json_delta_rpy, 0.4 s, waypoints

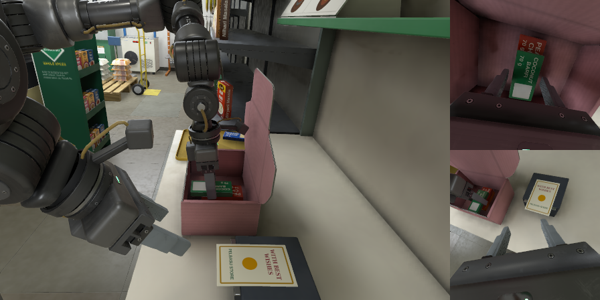R 514 -78 146, 53 43 -73, 63 -78 0, 63. L 541 184 47, 14 2 -99, 15 -99 0, 66. Base. Camera 603 -347 405, -6 89 -44, 99 10 6

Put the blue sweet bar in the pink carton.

{"right": {"position": {"x": 0.4, "y": 0.1, "z": -0.3}, "rotation": {"roll": 0.1, "pitch": -0.1, "yaw": 0.0}}, "left": {"position": {"x": -10.0, "y": -1.0, "z": 50.0}, "rotation": {"roll": 0.0, "pitch": -0.4, "yaw": 0.2}}, "base": {"forward": -0.1, "left": 0.0, "turn_left": 0.0}}
